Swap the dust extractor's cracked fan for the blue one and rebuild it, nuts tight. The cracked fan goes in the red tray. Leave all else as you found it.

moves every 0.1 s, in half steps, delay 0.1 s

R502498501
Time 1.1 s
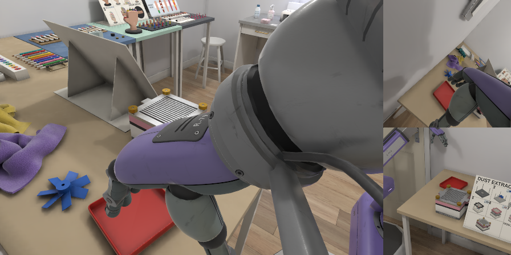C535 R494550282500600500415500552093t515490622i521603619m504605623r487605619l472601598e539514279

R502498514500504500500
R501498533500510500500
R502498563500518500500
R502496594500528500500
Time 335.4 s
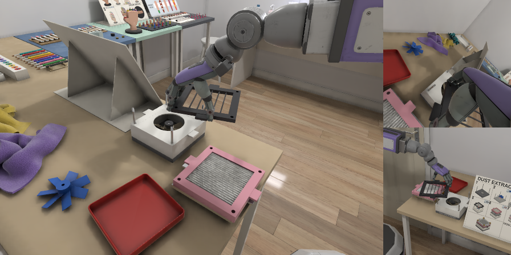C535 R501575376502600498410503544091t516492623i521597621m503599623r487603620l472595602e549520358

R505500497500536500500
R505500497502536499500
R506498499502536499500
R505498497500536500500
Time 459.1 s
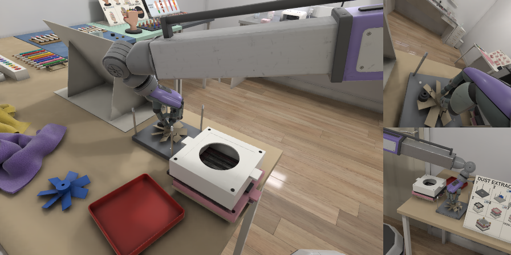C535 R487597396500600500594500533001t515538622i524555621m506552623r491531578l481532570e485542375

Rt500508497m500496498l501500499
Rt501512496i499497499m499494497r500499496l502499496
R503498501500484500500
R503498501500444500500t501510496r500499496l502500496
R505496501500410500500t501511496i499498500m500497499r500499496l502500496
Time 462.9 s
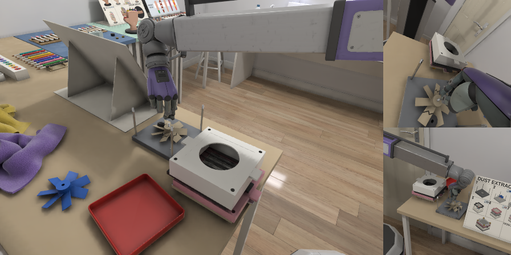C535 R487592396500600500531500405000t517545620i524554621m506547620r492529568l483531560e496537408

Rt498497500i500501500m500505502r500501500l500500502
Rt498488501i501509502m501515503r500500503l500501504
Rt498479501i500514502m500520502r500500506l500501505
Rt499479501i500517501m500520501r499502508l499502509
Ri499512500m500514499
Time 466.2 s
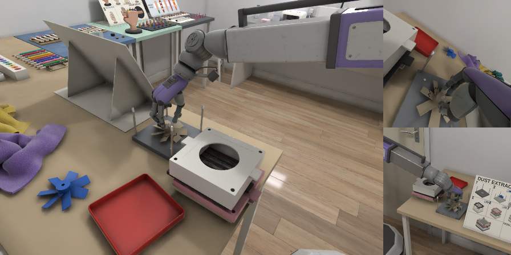C535 R487597396501600499411501454028t515527621i523570623m506569623r491531578l482532570e527541400

R504498500504604502500
R502498499504600502500r500500499
R502496499503594501500
R501496497503592501500
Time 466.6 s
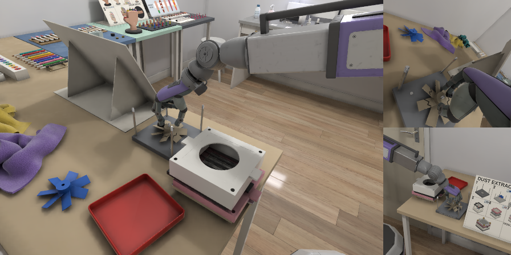C535 R487597397501600499406501534031t515525622i523571623m506571623r491532578l482532570e535540379

R501498497503590501500
R500498500503592501500
R500498500503598501500
R500496500504604500500
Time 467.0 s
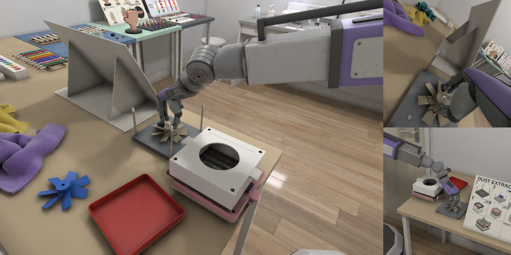C535 R487597396500600498440502580031t515525622i523571623m506571623r492532578l482532570e530540369

R501496502503606498500
R501498502503606498500
R500498500502606499500
R500496500501606497500
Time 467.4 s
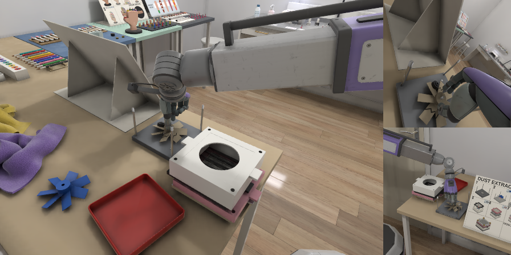C535 R487597396499600500513501599031t515525622i523571623m506571623r492532578l482532570e513540361

R500498500501606497500
R501500502501606497500
R501500502499608498500
R501498502498590497500
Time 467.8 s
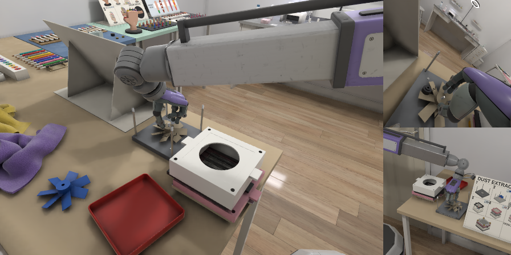C535 R487598396499600501579501561031t515525622i523571623m506571623r492532578l482532570e493541367

R500496500498550497500
hold
hold
hold
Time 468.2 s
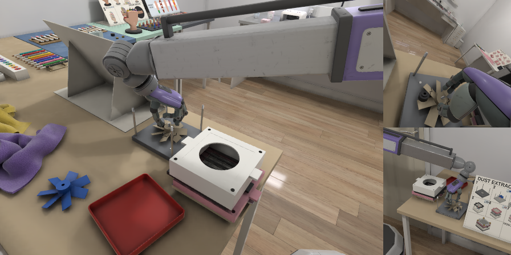C535 R487597396500600500594500533031t515525622i523571623m506571623r492532578l482532570e485542375

R503498501t500503500i500496500m500498500
Rt500505500i500493500m500496500
Rt500505500i500493500m500496500
Rt500504500i500493499m500496500
Rt500504500i500494499m500496500
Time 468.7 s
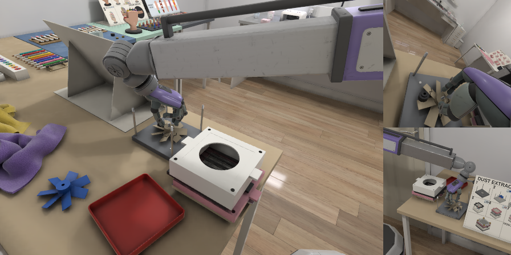C535 R487597396500600500594500533023t515529622i523565623m506568623r492532578l482532570e485542375

Rt500504500m500496500
Rt500504500m500496500
Rt500504500i500497499m500496500
Rt500504500i500496499m500496500
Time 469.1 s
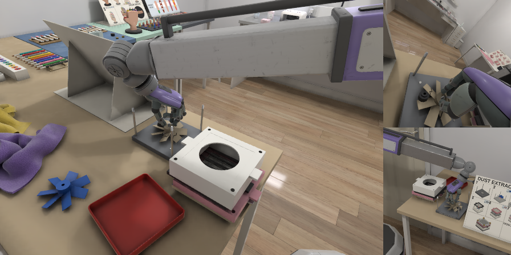C535 R487597396500600500594500533013t515533622i523559622m506563623r492532578l482532570e485542375

Rt500504500m500496500
Rt500504500i500502501m500496500
Rt500504500i500502500m500495500
Rt500504500i500498499m500495500
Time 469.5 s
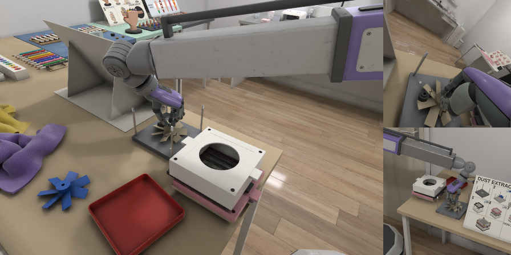C535 R487597396500600500594500533004t515538622i523556621m506558623r492532578l482532570e485542375

Rt499500500i500499500m500495500
Ri500503501
Rm500498500
R503498501500484500500i501500500
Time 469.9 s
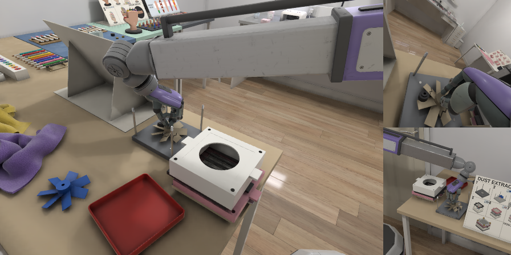C535 R487597396500600500594500533001t515539622i523557622m506552623r492532578l482532570e485542375

R503498501500444500500i500496499
R503498501501410502500
R504498500501396502500i500496499
R503496501501394502500i500497499
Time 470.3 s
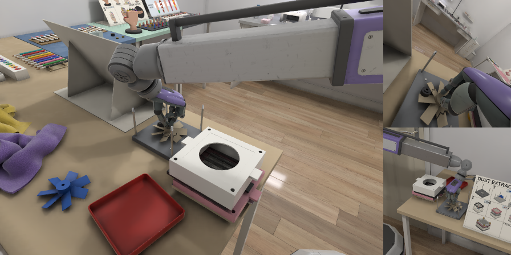C535 R487598396500600499576500564000t515538622i524556621m506551623r492532578l482532570e491541368

R503496501501394502500t500503499i500501500
R503496501501394502500t501511496i499498499m500496498r500499498l501500499
R503498501501394502500t502518492i498495498m499492496r500499496l501499496
R503498501501394502500t503521490i498492497m499490495l502499496
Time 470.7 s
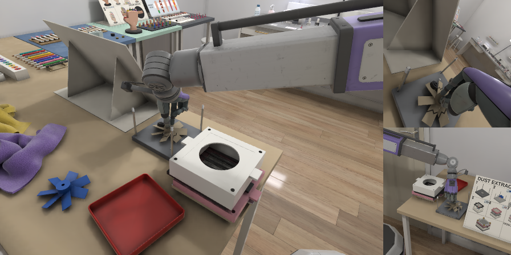C535 R487597396501600499509501600000t515539622i523554621m506551622r492532578l482532570e511541361

R503496501499394503500m499493496r500499496l502499496
R503496505499396503500r500499496l502500496
R503496505500402504500t502516492r500499496l501499496
R501496506500408504500t501510496i500499500m501500500r500499496l501499496
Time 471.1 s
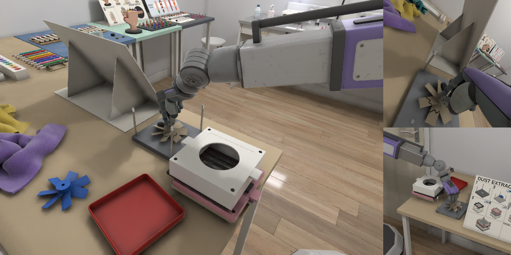C535 R487598396502600500437502577000t516544620i522550619m505544619r492530574l483531565e529540367

R501498506499410503500t500504499i500502501m501503502r500499496l500500497
R501498506498408501500t500503499m501503502l500501500
R500498504497404502500r500500499l500501502
R500498504498414504500t499505498i500498499l500501504
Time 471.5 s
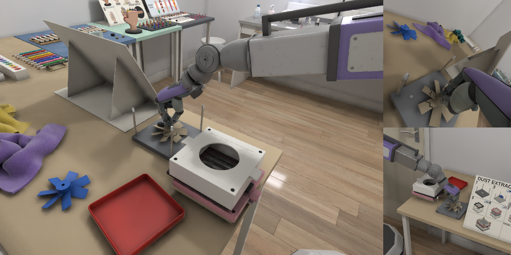C535 R487597396502600501402502521000t517543621i523554621m506546621r492529569l483531560e535540381

R498498504498450504500r500501501
R499498503
Rl500500502
R500498500500500500500
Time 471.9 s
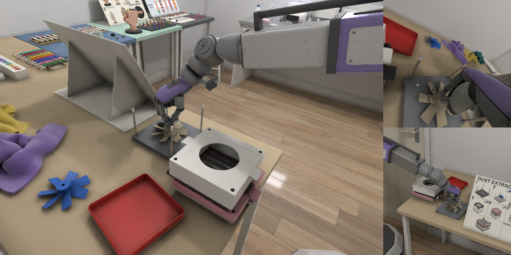C535 R487597396500600500402500482000t517543621i523553620m506547621r492530571l483531563e534540391

hold
hold
R501500502
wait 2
Rt499501499i500501500m500503501r499500500l501500502
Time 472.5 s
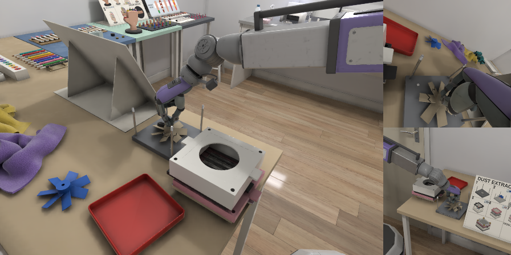C535 R488597396500600501402500482000t516543621i523553620m506547621r492530571l483531564e534540391

Rt499491501i501509502m501513502r499500503l500501502
Rt499481501i502517502m501519502r499501503l500500502
Rt499480501i500518502m501522502r500501503l500501502
Rt499485501m500517501r500501503l500501502
Rm499510500l500501502
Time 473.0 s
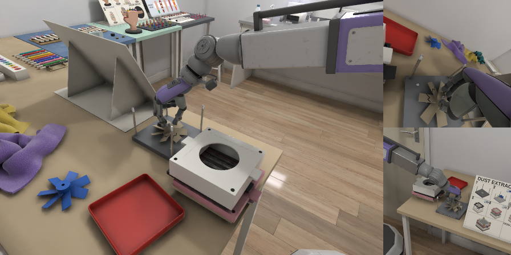C535 R487597396500600501402500482023t515528622i525568623m507564623r491531575l482531566e534540391

Rr500500502l500501504
Rm500501500
Rl500500502
Rt500501500l500500501
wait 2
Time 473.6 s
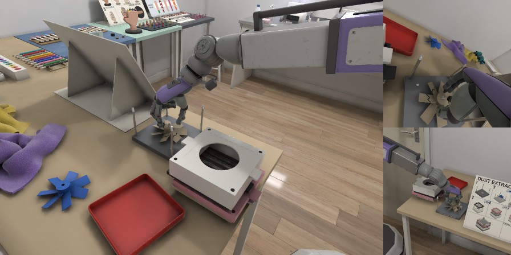C535 R487597396500600501402500482037t515522622i524574623m506574623r491531578l482532570e534540391

R500496500
R500494500
R501498502
R501502502
hold
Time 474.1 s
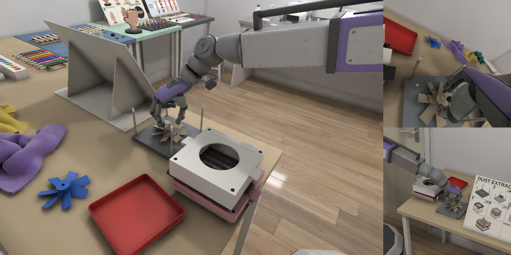C535 R487597396500600500402500482037t515522622i524574623m506574623r491531578l482532570e534540391

hold
hold
R503496501500504500500t500503500i500497500m500497500
R503496501498514501500t501506499i500498500m500496499r500500499
R502496499500546500500t500502500i500499500m500498500r500500499
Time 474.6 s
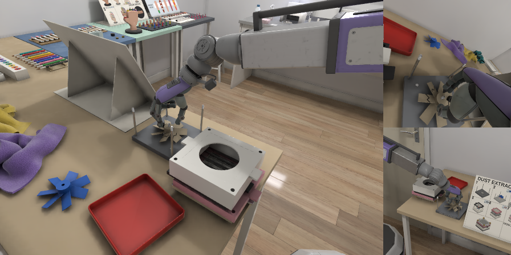C535 R487597397500600500401500484034t515523622i524572623m506572623r491531578l482532570e534540391

R502498499500580500500i500499500m500499500r499500500
R502498499500594500500r499500500
R502498499501592502500r500500501
R502496499503590501500r501500500
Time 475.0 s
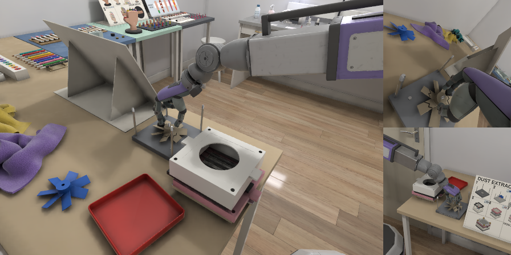C535 R487597396501600499408501539031t515525622i524571623m506571623r491531578l482532570e535540380

R500496500503592501500
R500498500502596499500r500500499
R500498500502598499500
R500498500503600498500
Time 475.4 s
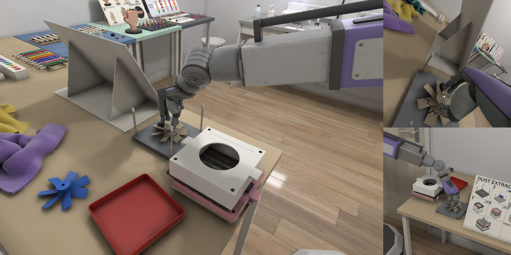C535 R487597396500600498453501588031t515524622i524571623m506571623r492531578l482532570e528540366

R500498500503602498500
R501498502502600499500
R501496502501602497500
R500498500501602497500
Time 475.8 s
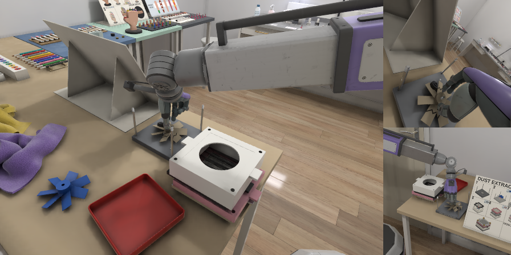C535 R487597396499600500533501594031t515524622i524571623m506571623r491531578l482532570e505540362

R500500500501600497500
R501500502499602498500
R501500502499600498500
R501498502498576497500
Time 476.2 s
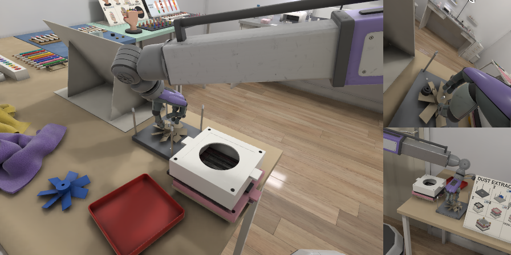C535 R487597396499600501583501555031t515524622i524571623m506571623r491531578l482532570e492541368

R503498501498536497500
hold
hold
Rt500501500m500499500
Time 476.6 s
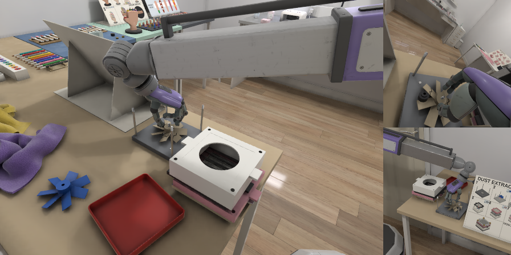C535 R487597396500600500594500533031t515525622i524571623m506570623r491531578l482532570e485542375

Rt500505500i500496500m500496500
Rt500506500i500495500m500494500
Rt500506500i500495500m500494500
Rt500505500i500495500m500494500
Rt500505500i500495500m500494500
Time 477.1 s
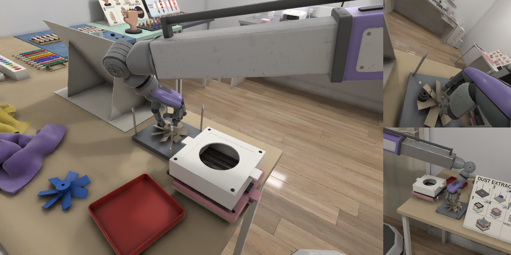C535 R487597396500600500594500533020t515531622i524566623m506564623r491531578l482532570e485542375

Rt500505500i500495500m500494500
Rt500505500i500495499m500494500
Rt500504500i500495499m500494500
Rt500505500i500496499m500494500
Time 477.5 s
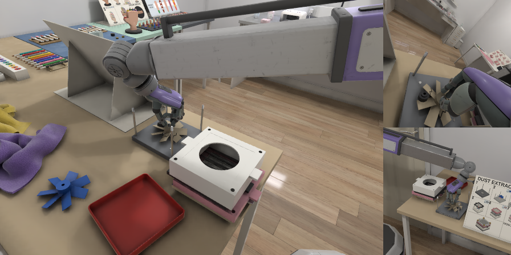C535 R487597396500600500594500533007t515536622i524559622m506557623r491531578l482532570e485542375

Rt500505500m500495500
Rt500505500i500496499
Rt500500499i500498499
R503498501501474502500i500497499
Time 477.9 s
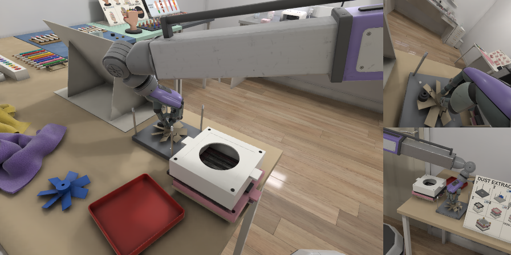C535 R487597396500600500594500533000t515539623i524555621m507552623r491531578l482532570e485542375

R503498501501432502500t500505498i500501500m500498499
R503498501500402500500t501512496i499498499m499494497r500499497l501500499
R503496501500394500500t502519493i498495499m499491496r500499496l501499496
R503496501501394502500t502523489i498492497m499490494r500499496l502499496
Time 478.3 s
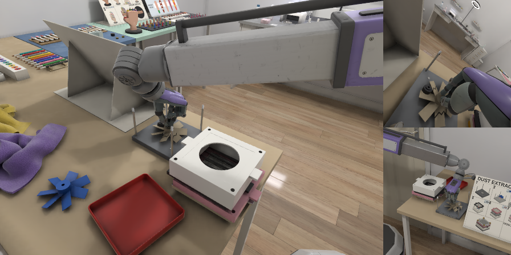C535 R487598396500600499566500576000t516541622i523553620m506549622r491531577l482532569e492542367

R504496502501394502500t502521490m499494496r500499496l502499496
R507496503501394502500i499495498r500499496l502500496
R508498505501392502500r500499496l501500496
R506498506501392502500r500499496l501499496
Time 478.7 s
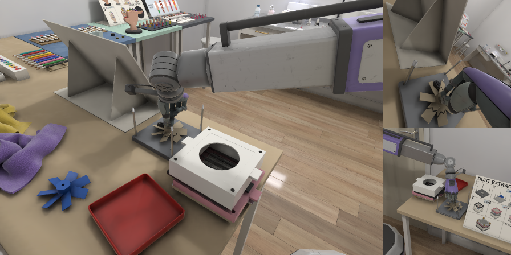C535 R487597396501600499493501600000t516544621i523551620m504543619r492530573l483531564e512540361

R505498504499394503500m501498499r500499496l500499496
R505498504499398503500t501518491r500499496
R504496507500434504500t501514493i499495498m501500500r500499496l500500498
Rt500510496i500497499m500501501r500500496l500501499
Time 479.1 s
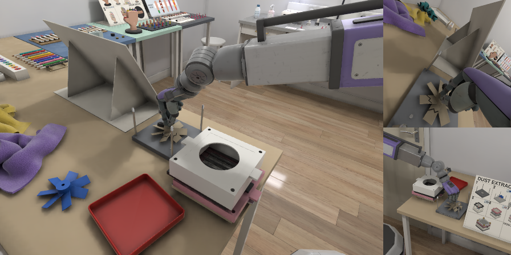C535 R487597396501600500428501570000t517544621i523553621m506543619r492529569l483530559e530540368

Rt498502499i500501500m500505503l501501500
R501498502500500500500i500501500r500501499l501501503
Rt498502499r500501501l500500504
Rr500501502l500500505
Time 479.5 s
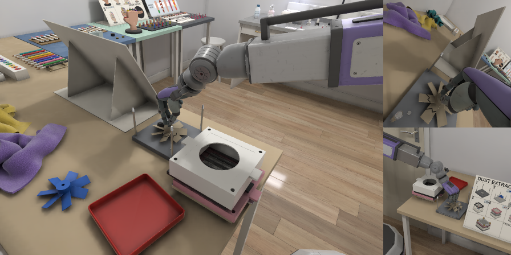C535 R487597396500600500425500566000t518544621i524555621m506545620r492529567l483531559e532540370

hold
Ri500499500
hold
Rt498499500i500501501m501506502r500500501l500500502
Rt497489501i501508502m501516503r499501503l500500504
Rt497480501i501515502m501526503r499502505l500500505
Rt498480500i500516501m501520501r499502504l500502507
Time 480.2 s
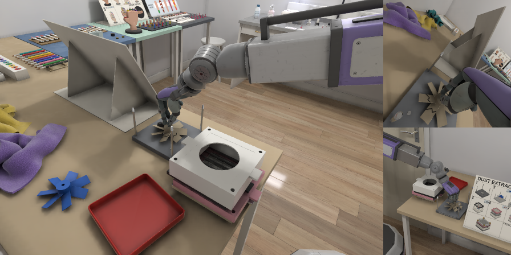C535 R487597396500600500425500566000t517542621i524557622m506550622r492530571l483531563e532540370

Ri499511500m500514500r500501503
Rt500494500r500500502l500502504
hold
Rr500499501
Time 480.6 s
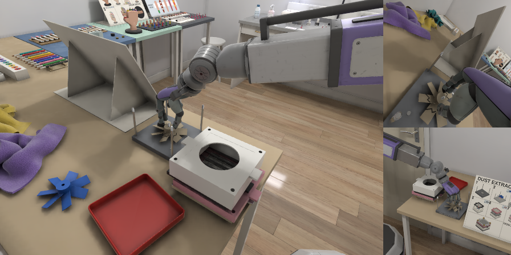C535 R487597396500600500425500566036t515522622i524573623m507573623r491532578l482532570e532540370

Rl500500501
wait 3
R501496502
R502498503
R502500503
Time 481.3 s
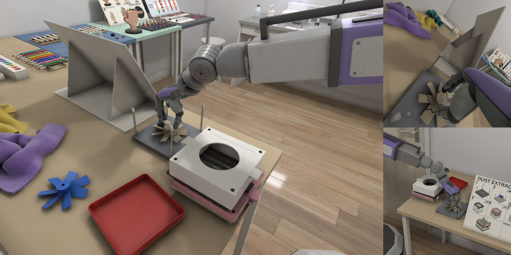C535 R487597396500600500425500566037t515522622i524573623m507574623r491531579l482532570e532539370

R501502502
hold
hold
hold
R502496499500504500500t500503500i500497500m500497500
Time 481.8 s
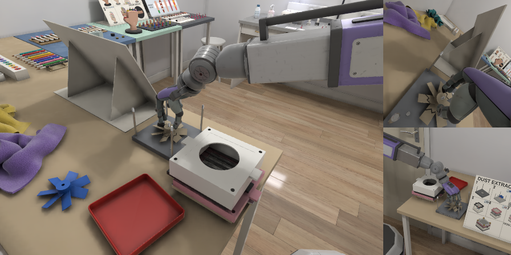C535 R487597396500600500425500566037t515522622i524573623m507574623r491531579l482532570e532540370

R502496499500514500500t500506499i500498500m500496499r500500499
R503496501500548500500t500502500i500499500m500498500
R503498501500584500500t500502499i500499500m500498499
R500498500501604502500t500499500m499500500
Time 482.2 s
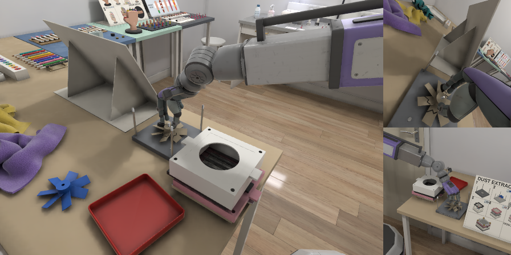C535 R487597396500600499451501587031t515525622i524572623m507571623r491531578l482532570e526540365

R500496500503610501500
R501496502502614499500
R501498502501614497500
R500498500501612497500m501500500
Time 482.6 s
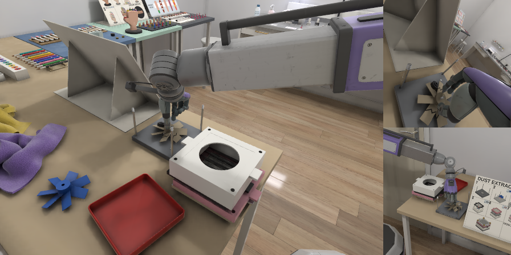C535 R487597396499600500520501598031t515525622i524571623m506571623r491531578l482532570e512540361

R500500500501612497500
R501500502499612498500
R501498502499608498500
R501498502498572497500
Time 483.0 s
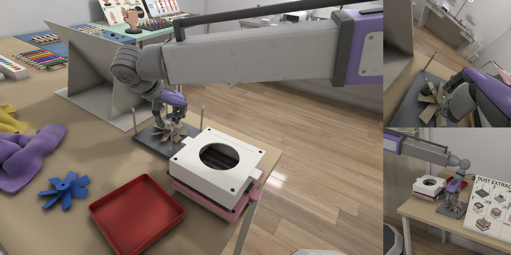C535 R487597396499600501585501552031t515525622i524571623m507571623r491531578l482532570e491541368

R501498502
R503498501497506499500
hold
R503498501500500500500
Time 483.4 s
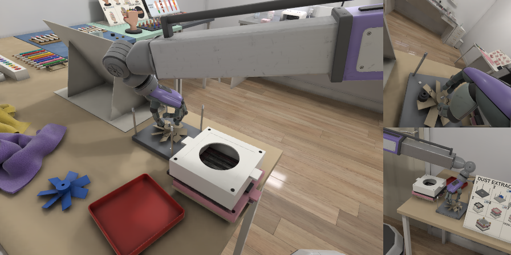C535 R487597396500600500595500533031t515525622i524571623m507571623r491531578l482532570e485541375

hold
Rt500501500i500499500m500499500
Rt500504500i500496500m500495500
Ri500496500
Rt500504500i500496500m500495500
Rt500504500i500496500m500495500
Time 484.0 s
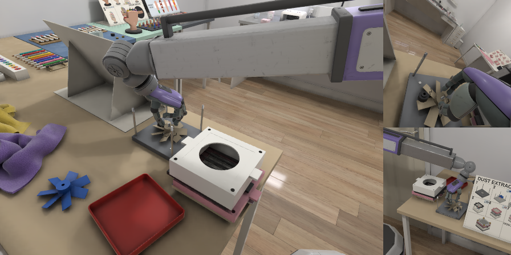C535 R487597396500600500594500533024t515528622i524567623m507566623r491531578l482532570e485542375

Ri500495500m500495500
Rt500503500i500495499m500495500
Rt500504500i500495499m500495500
Rm500495500
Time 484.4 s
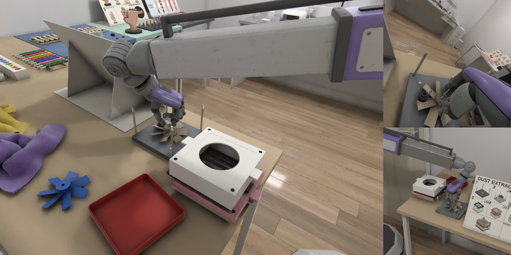C535 R487597396500600500594500533014t515532622i524561622m507560623r491531578l482532570e485542375

Rt500504500i500499500m500495500
Rt500504500m500495500
Rt500504500m500495500
Rt500504500i500499500
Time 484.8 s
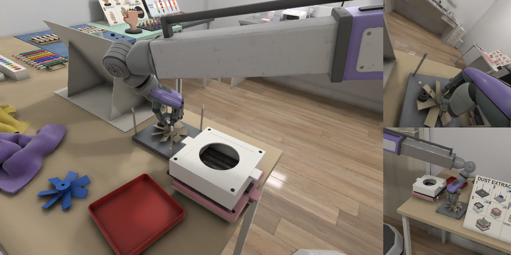C535 R487597396500600500594500533005t515537622i524560622m507554623r491531578l482532570e485542375

Rt500504500
Rt500504500
Rt500499500i500496499
Ri500496499
Ri500496499
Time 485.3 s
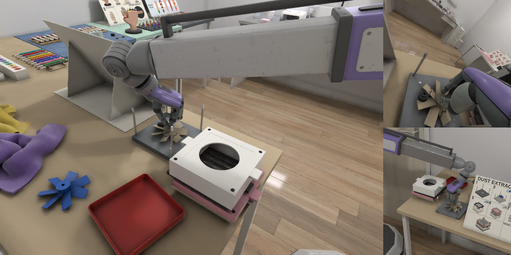C535 R487597396500600500594500533001t515539622i524557622m507552623r491531578l482532570e485542375

Ri500497499
Rt500501500i500499500
Rt500508497i499499499m499496498r500500498l501500499
Rt501513495i499497499m499494497r500499496l501499496
R501498502500496500500t501510496i499498499m499495498l502499496
R503498501500460500500t501506498m500498499r500499496l502499496
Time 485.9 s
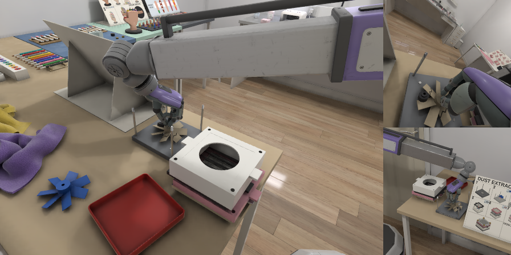C535 R487597396500600500594500533000t515541621i523552620m506548621r491531576l482532568e485542375

R505498501498420501500m500499500r500499496l501499496
R505496501500400500500r500499496
R504498500501394502500r500499496l500500498
R504498500501392502500r500500497l500501500
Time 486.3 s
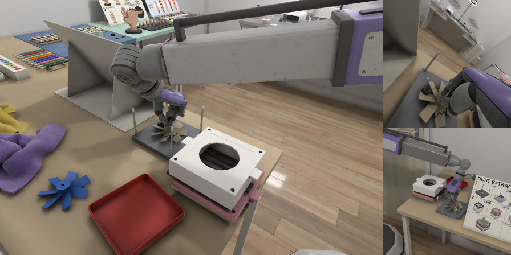C535 R487597396500600499569500572000t516541621i523553620m506547621r492530573l483530564e493541366

R504498502501392502500l500501501
R504498502501392502500r500500499
R505498501501392502500i500499500l501500502
R505498501501392502500r499500500
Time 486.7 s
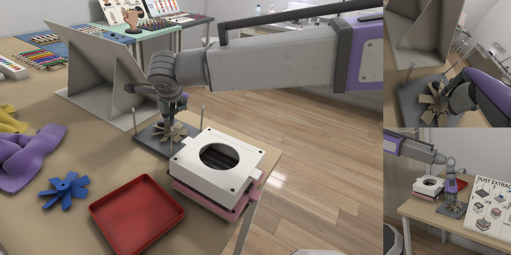C535 R487597396501600499498501600000t517542621i523553620m506546621r492530571l483531563e514540361

R504498502499392503500i500499500
R504498502499400503500
R502498503500406504500r500500499
R502498503499408503500
